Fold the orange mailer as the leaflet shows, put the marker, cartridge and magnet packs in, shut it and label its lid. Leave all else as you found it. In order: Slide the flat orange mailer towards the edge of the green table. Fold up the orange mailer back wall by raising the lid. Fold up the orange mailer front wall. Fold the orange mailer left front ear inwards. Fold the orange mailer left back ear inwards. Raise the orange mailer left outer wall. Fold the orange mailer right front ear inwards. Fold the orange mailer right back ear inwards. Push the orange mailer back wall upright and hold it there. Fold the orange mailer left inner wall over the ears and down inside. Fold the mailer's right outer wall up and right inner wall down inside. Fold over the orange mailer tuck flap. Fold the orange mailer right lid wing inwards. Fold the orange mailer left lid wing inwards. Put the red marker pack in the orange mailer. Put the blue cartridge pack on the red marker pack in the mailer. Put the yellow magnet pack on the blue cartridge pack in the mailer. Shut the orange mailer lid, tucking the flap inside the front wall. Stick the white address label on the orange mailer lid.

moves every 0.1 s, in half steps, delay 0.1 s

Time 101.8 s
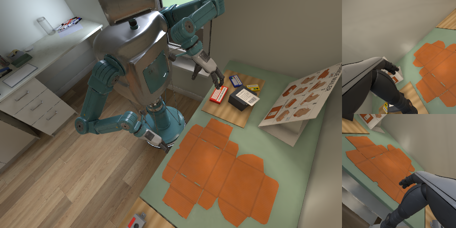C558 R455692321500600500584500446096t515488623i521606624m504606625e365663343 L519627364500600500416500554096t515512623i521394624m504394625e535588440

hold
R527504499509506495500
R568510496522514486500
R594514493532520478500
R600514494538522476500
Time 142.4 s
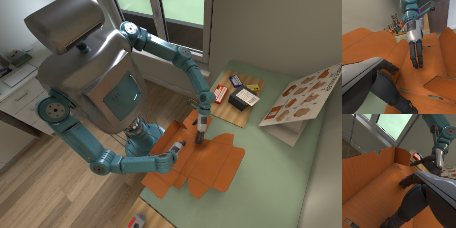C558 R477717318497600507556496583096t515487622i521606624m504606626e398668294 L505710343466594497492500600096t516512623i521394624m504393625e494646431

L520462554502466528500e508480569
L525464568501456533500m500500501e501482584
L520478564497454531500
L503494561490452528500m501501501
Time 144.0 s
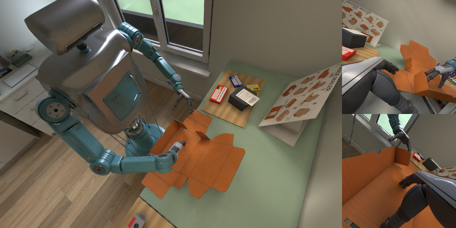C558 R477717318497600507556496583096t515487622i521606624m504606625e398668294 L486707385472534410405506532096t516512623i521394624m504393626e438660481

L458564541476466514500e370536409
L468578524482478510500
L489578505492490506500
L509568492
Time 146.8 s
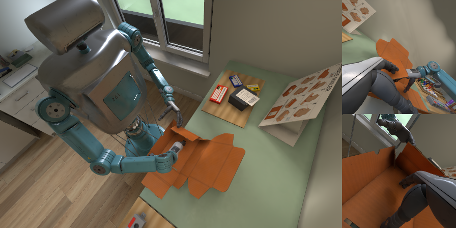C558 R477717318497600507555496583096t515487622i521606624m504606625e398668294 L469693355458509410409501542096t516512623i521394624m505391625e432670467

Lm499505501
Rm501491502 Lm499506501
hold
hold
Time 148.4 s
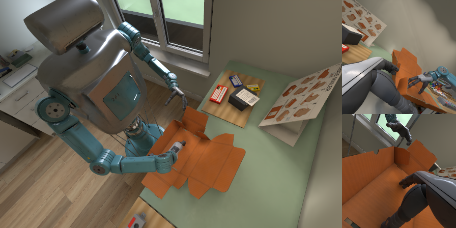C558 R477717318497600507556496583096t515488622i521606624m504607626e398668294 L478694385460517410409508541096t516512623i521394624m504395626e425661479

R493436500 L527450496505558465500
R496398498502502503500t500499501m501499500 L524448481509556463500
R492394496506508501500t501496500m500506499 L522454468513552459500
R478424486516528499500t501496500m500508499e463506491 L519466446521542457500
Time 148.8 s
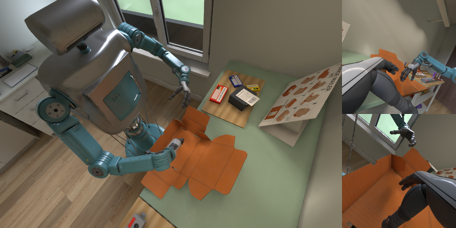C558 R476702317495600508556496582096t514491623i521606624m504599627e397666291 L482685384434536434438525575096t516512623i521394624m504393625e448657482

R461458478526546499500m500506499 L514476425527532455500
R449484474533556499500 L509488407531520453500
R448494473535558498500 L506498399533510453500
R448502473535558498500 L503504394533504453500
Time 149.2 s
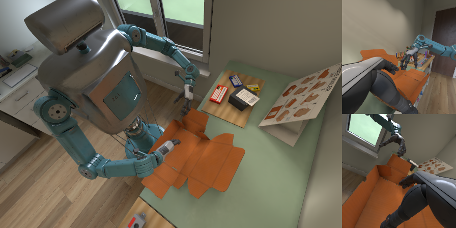C558 R468694314502596527580482557096t515488623i521606624m504606626e384669290 L485682368440568459465524591096t516512623i521394624m504393625e470653474

R449504474535558498500 L502506392531502453500
R447506476532558497500e397516565 L502510392531502453500
R448508477532558497500 L504518396532500454500
R447508478533558499500 L505536407528500459500
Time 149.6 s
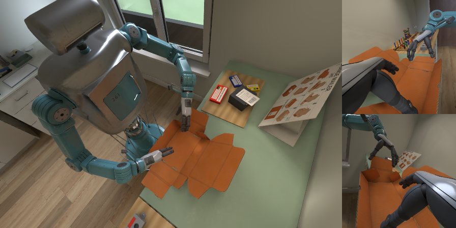C558 R457694309520587546595471513096t515488623i521606624m504606626e361673300 L486685347466592479473512596096t516512623i521394624m504393625e483654454

R447508478534558496500 L503558423522500465500
R448508480532558497500 L501580451514500478500
R448510480532558497500e437480592 L499596477507500488500
R449512482532558497500e431466569 L498604494
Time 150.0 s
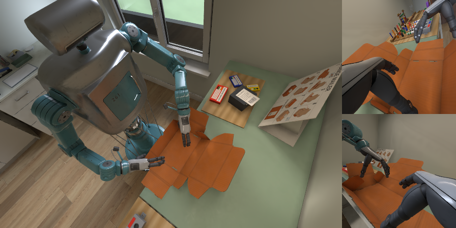C558 R447695305543574552590472466096t515488623i521606624m504606626e344672319 L487698334485599493475503597096t516512623i521394624m504393625e484658433

R449520482532556497500e429458548 L499600498501500497500
R454536483530552499500e442462535 L498568501
R468554481528546498500e465474524 L501536502
R504566473516528499500e505504494 L500518500
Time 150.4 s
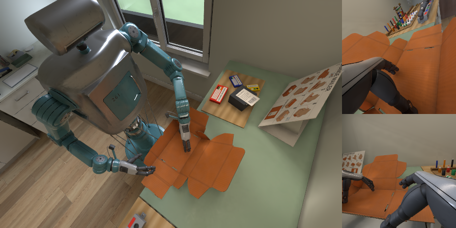C558 R438700300564561546568483428096t515488623i521606624m504606626e330665330 L487715333487599494475502597096t516512623i521394624m504393625e479663431

R534566465 L500516500
R534542475 L498518501
R515516490 L499522503
L498522504t499499500
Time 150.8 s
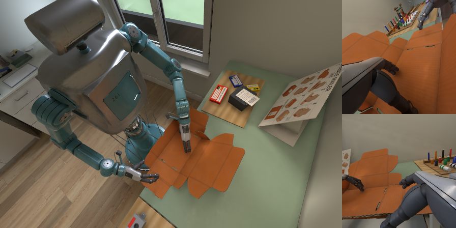C558 R442710295568559544562486422096t515488623i521606624m504606626e334667327 L488717333488599492475505597096t516513623i521394624m504395625e478663431

hold
Lt499498501m500497501
Lt499497501
Lt499496501
Lt499496501m500496501
hold
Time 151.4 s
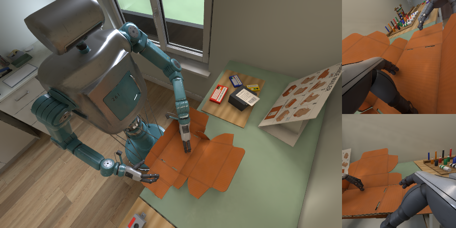C558 R442710295568559544562486423096t515488623i521606624m504606626e334668326 L488717333488599492475505597096t516514622i521394624m504396625e478663431

R503502498 Lt499495502m500495501
hold
Lt499495501
Lm500494500
Lt498495501
hold
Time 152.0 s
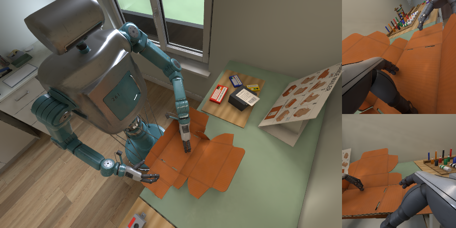C558 R442710295568559544562486423096t515488623i521606624m504606626e334668326 L488717333488599492475505597096t516513622i521394624m504395626e478663431

Lt498494501m500494500
hold
Lt499493501
hold
Lt499495501m500497500
Lt498495501
Lm500498500
hold
Lm500498500
hold
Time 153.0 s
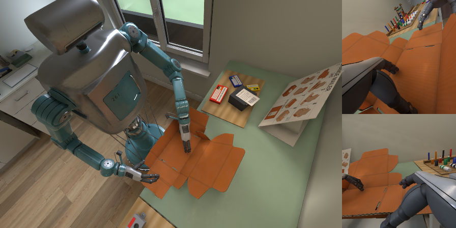C558 R442710295568559544562486423096t515488623i521606624m504606626e334668326 L488717333488599493475504597096t515513622i521394624m504392625e478663431

Lt498494501
hold
Lm499499501
hold
Lm499500501
hold
R514496493499498503500 Lm500503501
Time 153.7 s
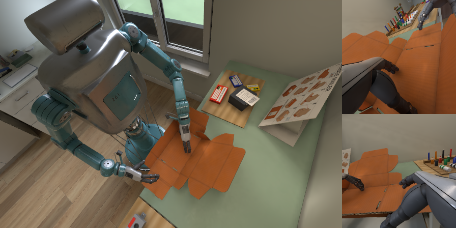C558 R442710295568559544562486423096t515488623i521606624m504606626e334668326 L488717332488599493475504597096t515512622i521394624m504390625e478663430

R540488480498494508500
R561484476498490516500 Lm500504501
R571486483497486521500e569530463 Lm500505501
R571488498497486524500e570526457 Lm500506501
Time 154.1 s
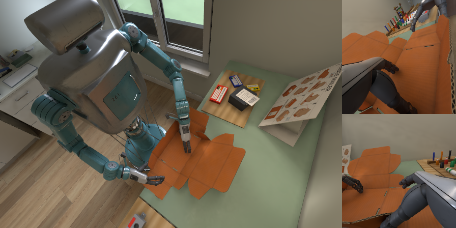C558 R451708292561564547567490426096t515488623i521606624m504606626e342672324 L488717332488599493475504597096t515512622i521394624m504390625e478663430

R568492514496486522500
R563496532495484518500 Lt499495501m501507502
R558500545493482514500e552508474
R546504553492480513500t502502501e539502471 Lm501508502
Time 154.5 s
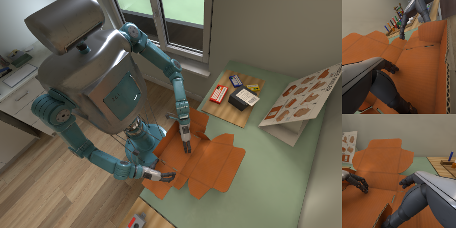C558 R464707296545574551576499435096t514487622i521606624m504606626e356676317 L488717332488599493475504597096t515512622i521394624m504391625e478663430

R533512560491478508500t503502501
R524520564490476507500 Lm500509502
R513524566490476507500t503501500
R507520549492482506500 Lm500510502
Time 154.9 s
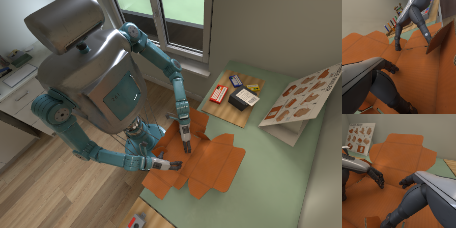C558 R470710309531580551586500448096t515489623i521606624m504606626e363677313 L488717332488599493475504597096t515512622i521394624m504391625e478663430

R501512523 Lm500511502
hold
R500502500t499499499 Lm500512502
hold
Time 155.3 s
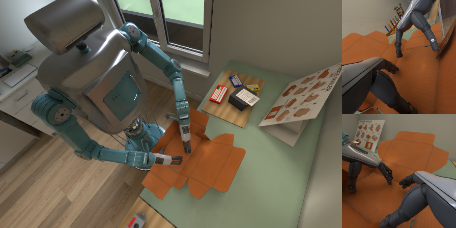C558 R470712314527582551589500454096t517489623i521606624m504606625e364677314 L488717332488599493475504597096t515513622i521394624m504391625e478663430

Lm500512502
Lm500513502
Rt501500500
Rt499501500
Rt499503500 Lm500512502
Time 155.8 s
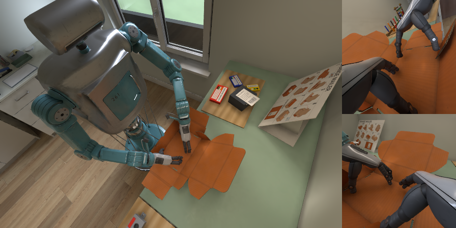C558 R470712314527582551588500453096t517489623i521606624m504606625e364677314 L488717332488599493475504597096t515513622i521394624m504393625e478663430

Lm500512502
hold
hold
hold
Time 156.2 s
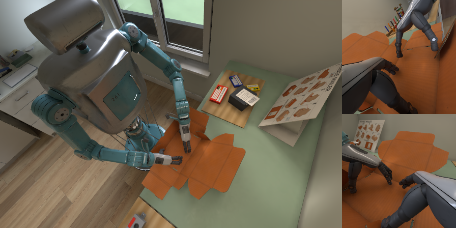C558 R470712314527582551588500453096t516492623i521606624m504606626e364677314 L488717332488599492475504597096t515513622i521394624m504395625e478663430

hold
Lm501509502
hold
Lm501508503
hold
Lm500507502
hold
Lm500506501
R499494481503506498500
R496482447508516494500 Lm500505501
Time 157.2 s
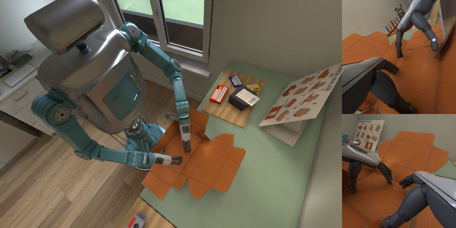C558 R470712314527582551588500453096t516493623i521606624m504606626e364677314 L488717332488599492475505597096t515512622i521394624m504396626e478663431

R485474421510522493500
R469476415512524492500t499498501 Lm500504501
R461480418513520494500t499496501
R460484416514510500500
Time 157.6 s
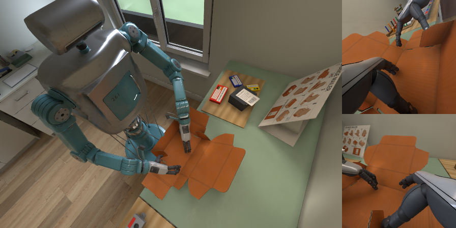C558 R467707300538577552581499442096t516492623i521606624m504606626e360676311 L488717332488599492475505597096t515512622i521394624m504396626e478663430

R469486412517498510500t500498500 L497524507m500503501
R480486410521488520500
R494486405521480524500e549466399
R507490403522476526500
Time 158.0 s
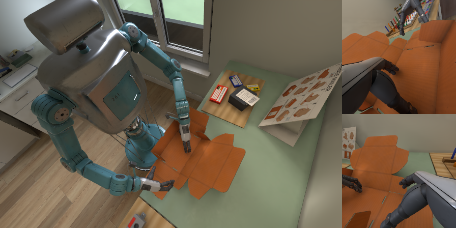C558 R459704283534572561580512442096t515488623i521606624m504606626e357671296 L488717332488599492475504597096t515512622i521394624m504395625e478663430

R527502416517480522500 Lm501502501
R552518438509488513500
R561528473505496507500
R558526507
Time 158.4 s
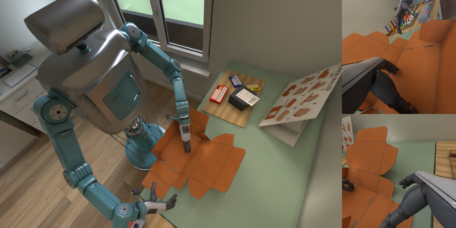C558 R464703266514567573585530456096t515488623i521606624m504606625e376663280 L488717332488599492475504597096t515512622i521394624m504395625e478663430

R547518531 Lm500501501
R539512543
R515506548
R478500546500500500500 Lm500500501
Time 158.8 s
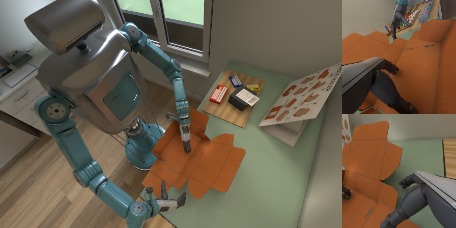C558 R474707270513567573584531456096t515488623i521606624m504606625e385664282 L488717332488599493475504597096t515512622i521394624m504395625e478663430

R455494540496494498500
R450490537491486494500
R456492532487478492500
R468496524484470491500i500497501
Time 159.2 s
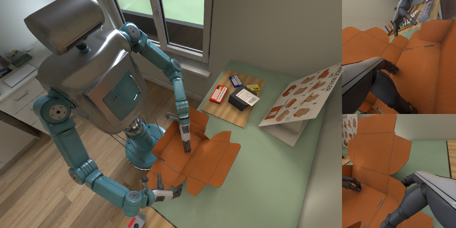C558 R467706279512569571587528459096t515488623i521608623m504606626e375667285 L488717332488599493475504597096t515512622i521394624m504395625e478663430

R478496517482468488500i500497501 Lm500499501
R486494519482466488500
R494494523482466488500i500498501
R502494528482466488500
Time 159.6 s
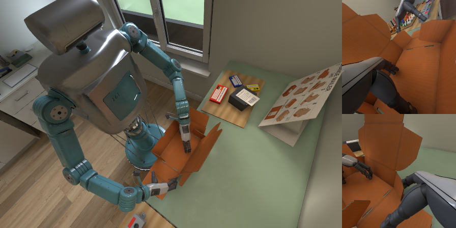C558 R461705284503577563596516476096t515488623i521606624m504606625e369666284 L488717332488599493475504597096t515511622i521394624m504395625e478663431

R511496531482468488500
R521500531485468489500i502499500
R530508530485466489500 Lm500498501
R535514527483466490500
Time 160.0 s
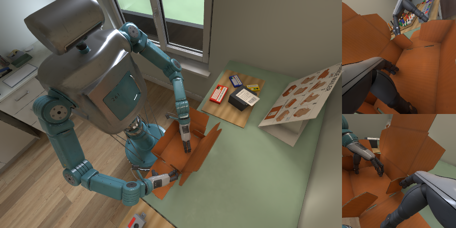C558 R462704289496585552600506498096t515488623i520604625m504606626e372666283 L488717332488599493475504597096t515511622i521394624m504395625e478663431

R543522524479468490500i502504499
R551530521477470491500i500505498
R543528514481478494500
R522516504489490498500i499503499
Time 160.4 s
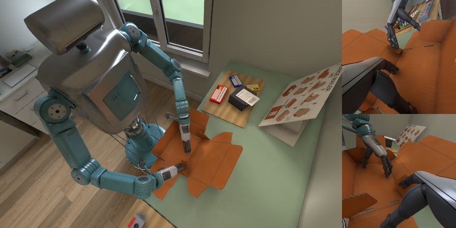C558 R471708294492592538598500521096t515488623i522603625m504605626e382666284 L488717333488599492475504597096t515511622i521394624m504394626e478663431

R506506501497498499500m500502500 Lm500497500
R501502497 Lt499496501
Rm499502499
hold
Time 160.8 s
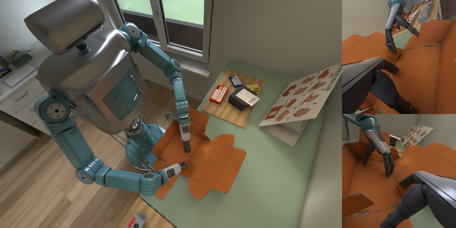C558 R473710295491594533597500526096t515488623i521605624m505606626e385666285 L488717333488599492475504597096t515511622i521394624m504394626e478663431

Lt500496501m500497500
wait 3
Lm500496500
hold
Rm500500501
hold
Lt500497500
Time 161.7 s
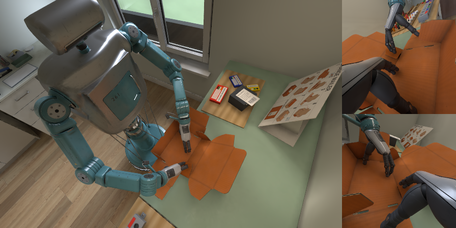C558 R473710295491594533597500526096t515488623i521606624m504607625e385666285 L488717333488599493475504597096t515511623i521394624m504394625e478663430

hold
hold
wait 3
Rm500499499 Lm499496500
hold
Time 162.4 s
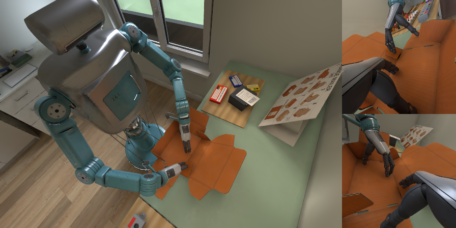C558 R473710295492594533597500526096t515488623i521606624m504607626e385666285 L488717333488599493475504597096t515511622i521394624m504394625e478663431

hold
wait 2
Rm499501500
R498500494503502501500
R476482480513516505500
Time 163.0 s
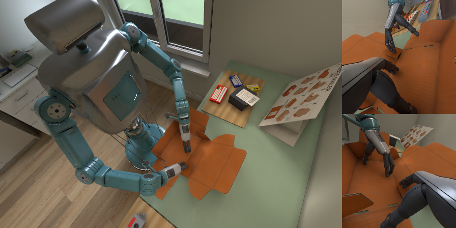C558 R473710295492594533597500526096t515488623i521606624m504606625e385666285 L488717333488599493475504597096t515511622i521394624m504393625e478663431

R454464464524532510500m500501501 Lt501497501m500497500
R448464453529542514500
R456476446528546517500
R473486436528548517500
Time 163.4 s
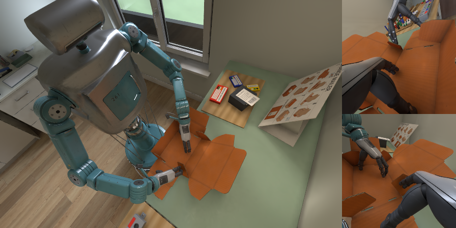C558 R465704289494588547600503506096t515488623i521606624m504607625e376665282 L488717333488599493475504597096t515511622i521394624m504394625e478663430

R489490430527548518500
R501492427530548519500
R511494427531546517500
R520496438533544514500
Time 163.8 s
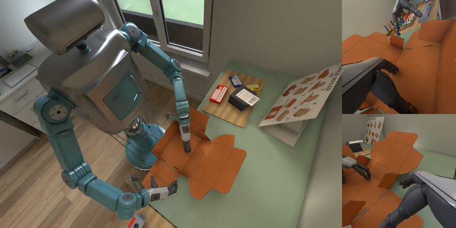C558 R462701276504576565595518474096t515488623i521606624m504607626e372663280 L488717333488599493475504597096t515511622i521394624m504394625e478663430

R529496446534544508500 Lm499496500
R537498458538544503500
R541498467540542499500
R546496476541540496500
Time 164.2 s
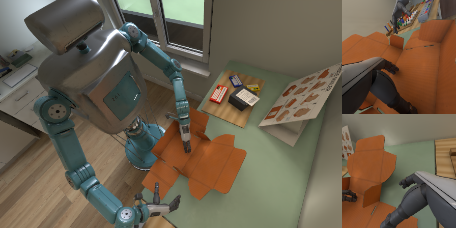C558 R468699265523557579581534452096t515488623i521606624m504607626e378663279 L488717333488599493475504597096t515511622i521394624m504393625e478663430

R549496483541540496500
R555496492542540493500 Lm500498501
R557498502540538495500
R563498525533530495500 Lm500499501
